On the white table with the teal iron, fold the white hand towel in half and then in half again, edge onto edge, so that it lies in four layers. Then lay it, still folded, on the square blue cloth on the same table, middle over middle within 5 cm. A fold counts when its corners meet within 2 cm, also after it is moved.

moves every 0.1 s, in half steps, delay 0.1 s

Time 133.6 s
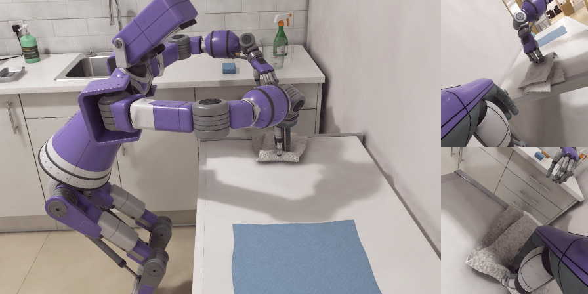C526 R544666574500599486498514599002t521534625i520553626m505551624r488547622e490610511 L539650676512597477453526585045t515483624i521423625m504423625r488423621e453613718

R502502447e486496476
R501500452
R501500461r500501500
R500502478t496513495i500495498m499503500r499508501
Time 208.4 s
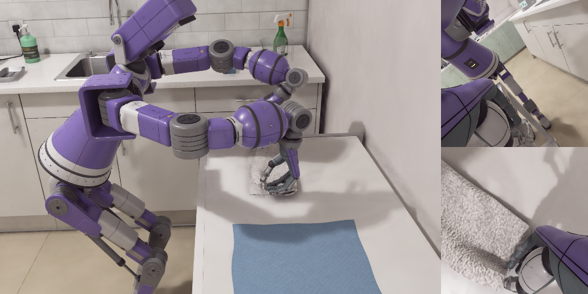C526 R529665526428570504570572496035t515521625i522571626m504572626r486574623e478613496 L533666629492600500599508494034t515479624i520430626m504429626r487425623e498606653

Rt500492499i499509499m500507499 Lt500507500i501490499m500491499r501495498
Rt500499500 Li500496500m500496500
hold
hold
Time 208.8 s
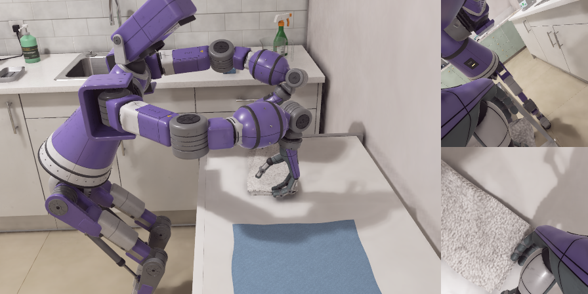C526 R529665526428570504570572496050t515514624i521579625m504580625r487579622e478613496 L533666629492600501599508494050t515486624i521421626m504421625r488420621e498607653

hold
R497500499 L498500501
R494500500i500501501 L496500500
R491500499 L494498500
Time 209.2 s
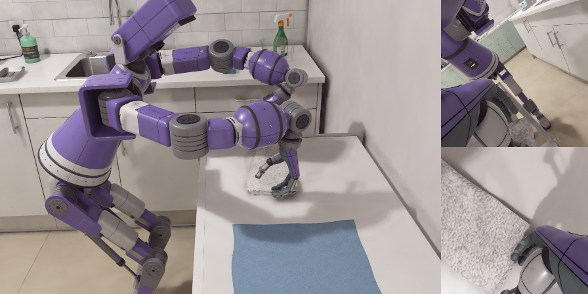C526 R529665526428570504570572496050t515514624i521579625m504580625r487579622e478613495 L532667629492600501599508494050t515486624i521421626m504421625r488420621e498606653

R493498499 L494498500
R493496499 L494496500
R494494500 L493492499
R494488500 L491486499
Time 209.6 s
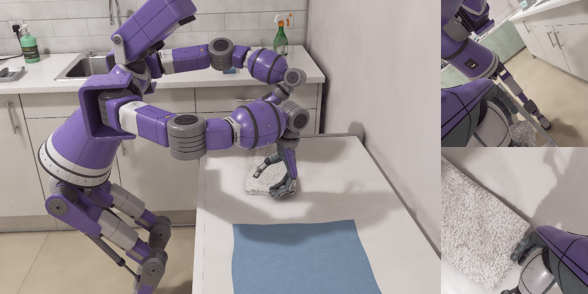C526 R527665526429570504570572496050t515514624i521580626m504580625r487579622e477613494 L531666629492600501599508494050t515486624i521421626m504421625r488420621e498605655

R494482500i500500499 L489482500
R496474500 L489474500
R498466501 L489466500
R504460500 L491458499
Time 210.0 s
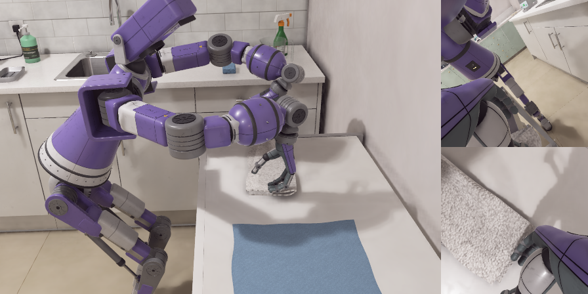C526 R526660526428570504570572496050t515514624i521579625m504580625r487579622e476611494 L529660629492600501599508494050t515486624i521421626m504421625r488420621e497601658

R506458500 L494456500
R504474500 L496470500
hold
R500500500
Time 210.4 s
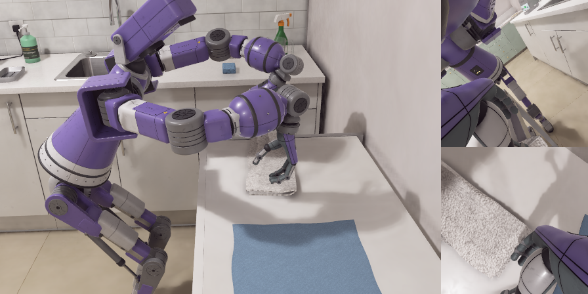C526 R527654526429570504570572496050t515514624i521580625m504579625r487579622e477609495 L528654629492600501599508494050t515486624i521421626m504421625r488420621e496598659

hold
L502500499500498500500t500497500i500502500m500502500r500503500
L501498493500490500500t500494500i500503500
L500498485503480497500t500498500i500502500r500502500
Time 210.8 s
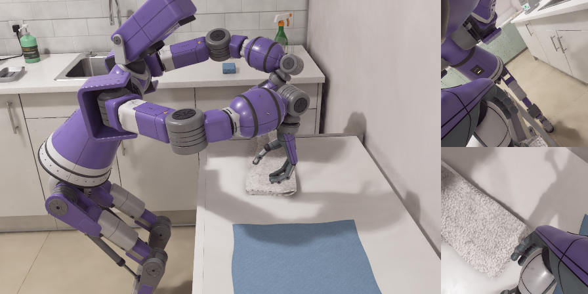C526 R527654526428570504570572496050t515514624i521580625m504579625r487579622e477609495 L528654628492600500600508497046t515484624i521422626m504422625r488422621e496598659

L500496474503466492500r500501500
L501494465504456488500t500501500
L502492458505448485500
L501492456505444487500
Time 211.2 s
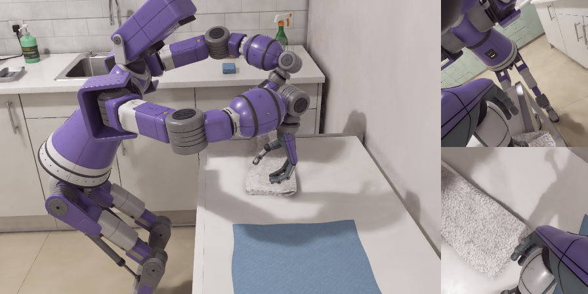C526 R527654526428570504570572496050t515514624i521580625m504579625r487579622e477609495 L529653622499600502597500526045t515483625i521423626m504423625r488422621e495595662

L501494456505444487500
L502496458505444485500
L502498458505446485500
L504502457505446487500e487470510
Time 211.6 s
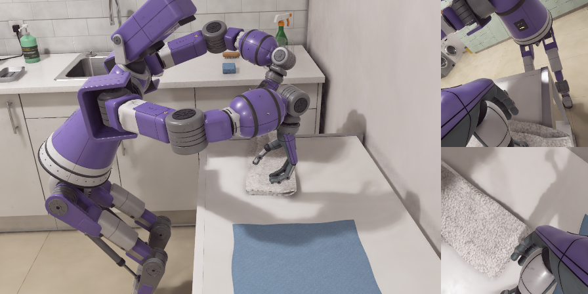C526 R527654526428570504570572496050t515514624i521580625m504579625r487579622e477609495 L529652613507599508579489561045t515483625i521423626m504423625r488423621e492590666

L504506453508446492500e492470490
L508508451512446497500e498478475
L509514449513444501500e504486464
L510518450514444503500e505496465
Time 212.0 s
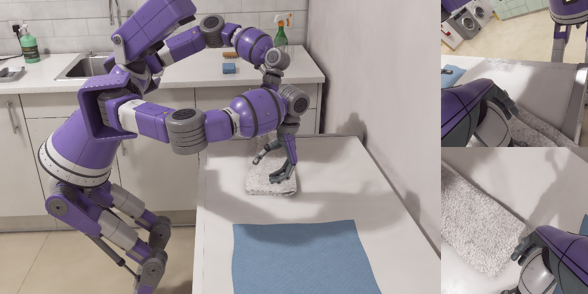C526 R527654526428570504570572496050t515514624i521580625m504579625r487579622e477609495 L531654603505598519549481585045t515483625i521423626m504423625r488423621e492586662

L510520452514446503500e507506469
R500500500500502500500t500501500i500498500m500498500r500499500 L509522453513446501500e510514472
R500498500499506498500t500505500 L510522461513448501500e509516479
R502498499498512494500t500501500 L506524474512454502500e508516484
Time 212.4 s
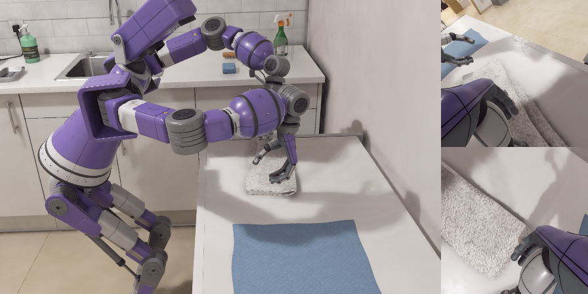C526 R527654526429570505570571495048t515515624i521578625m504578625r487579622e477609494 L532659595494596529515472595045t515483625i521423626m504423625r488423621e494588656

R501494497495518489500 L506530493507470501500e506520500
R501496497495526487500t500499500 L502540514503486501500e506528519
R501494497494532485500 L501536532
R501496497493534483500 L499526544
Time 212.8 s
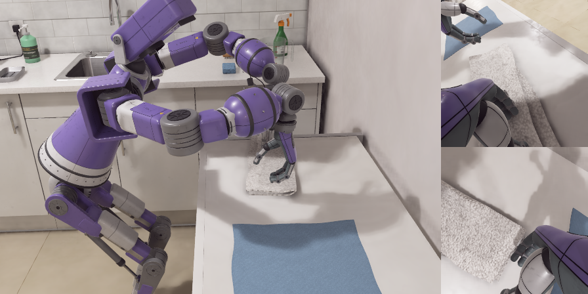C526 R528653526437576514573565480047t515516624i521578625m504578625r487579622e473608491 L533665596489595531501469595045t515483625i521423626m504423625r488423621e495592658

R501494497493534483500 L499514550
R501494497495534483500 L501504554
R501496497495534483500 L501500554
R501498497493534483500 L499500555
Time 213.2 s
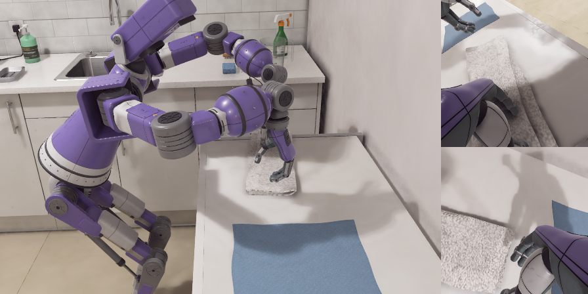C526 R529653526451584524573554459047t515516624i521578625m504578625r487579622e468608487 L533667607489595531502469595045t515483625i521423626m504423625r488423621e493593666

R500498500493534483500 L501500554
R500498500493534483500 L502500556
R500500500493534483500 L501498554
R502502499493534483500 L498498553
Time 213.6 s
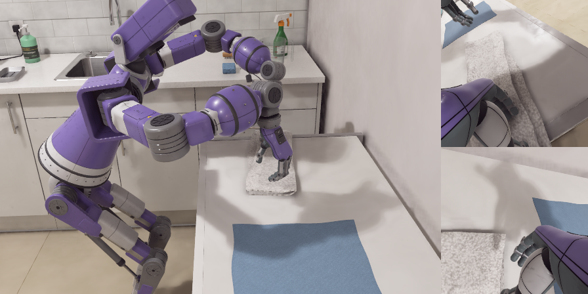C526 R529653526468590530567543440047t515516624i521578625m504578625r487579622e465609485 L533667618490595531502469595045t515483625i521423626m504423625r488423621e490593675

R500502500492534486500 L497496551
R501502502489534489500e503494501 L496496552
R503504501488534492500 L496496554
R503504503489536494500 L496498554
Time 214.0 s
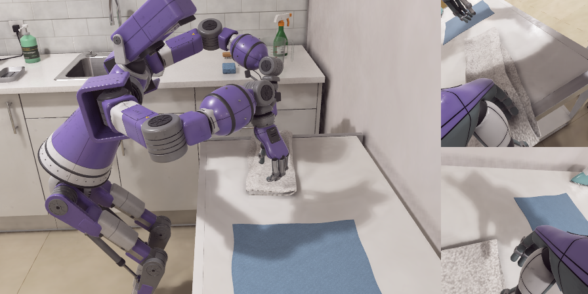C526 R530653526484594529553533422047t515516624i521578625m504578625r487579622e465608485 L532666629490595530502470595045t515483625i521423626m504423625r488423621e487593682

R503506503487536495500 L496500554
R503506503487536495500 L498500553499500498500
R503506503487536495500 L500494556494496496500
R503506503488536496500e526494520 L503484564487490495500
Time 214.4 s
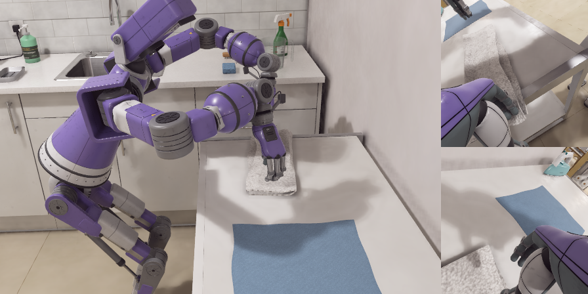C526 R531655526494597523532524408047t515516624i521578625m504578625r487579622e470608488 L532666640491595529500471596045t515483625i521423626m504423625r488423621e482593690

R502508506488534496500e526486522 L509472579474484489500
R502508506487536495500 L513464594463478485500
R504508505487536495500 L515462604461472484500
R504512505487534495500 L514462607463470485500
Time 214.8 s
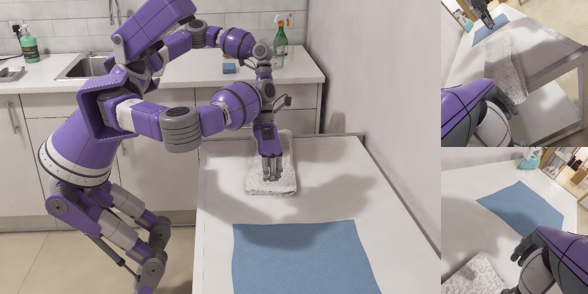C526 R532656527503599515508515401047t515516624i521578625m504578625r487579622e475607493 L534659657497600506484494599045t515483625i521423626m504423625r488423621e468598707

R504510505490532496500 L515462609469470487500
R503508503491528495500 L513464609474470489500
R503506503492520497500e512448523 L514466611476468490500e451514529
R501504502496512500500e506436519 L513470599479470491500
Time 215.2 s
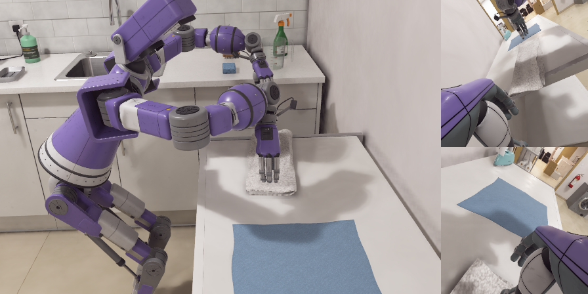C526 R533659527508599507489508401047t515516624i521578625m504578625r487579622e479604498 L537652679507599485463516592045t515483625i521423626m504423625r488423621e456604716

L511474578482476494500
R500502500 L506484550488486496500
L504492524495492498500
hold
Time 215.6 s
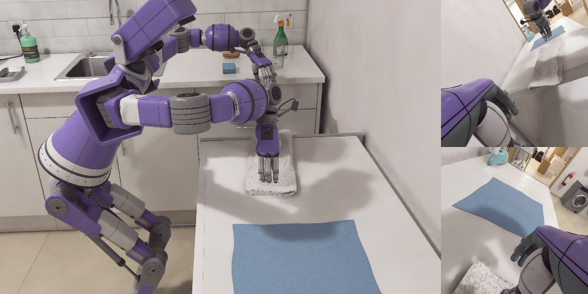C526 R534658527508600506486507401047t515516624i521578625m504578625r487579622e479600499 L539648691513597477453526584045t515483625i521423626m504423625r488423621e452605718

hold
hold
L502500499
hold
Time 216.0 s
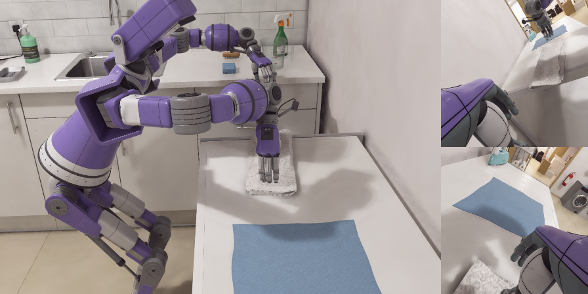C526 R534658527508600506487507401047t515516624i521578625m504578625r487579622e479600499 L539648691513597477453526584045t515483625i521423626m504423625r488423621e452605718

R500510500
R499526503499496498500e501496502
R499540503500494500500e501496502
R499546503500494500500e503504503
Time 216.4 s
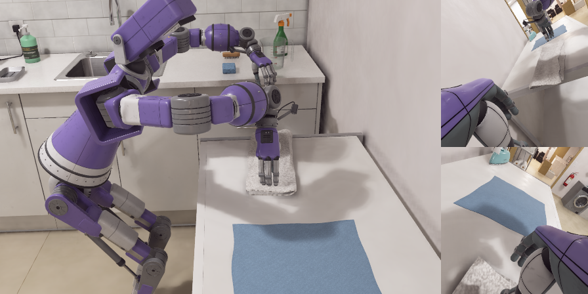C526 R534663528508599506489507401047t515516624i521578625m504578625r487579622e480599499 L539648691513597478453526584045t515483625i521423626m504423625r488423621e452605718

R499546503500496500500
R499534503
R500524500
R500522500
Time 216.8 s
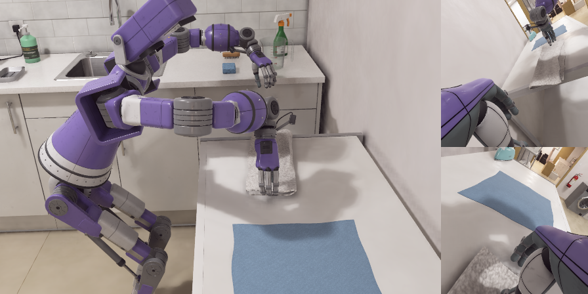C526 R533670528508599506491507401047t515516624i521578625m504578625r487579622e481602500 L539648691513597478453526584045t515483625i521423626m504423625r488423621e452605718

R500518500
hold
hold
hold
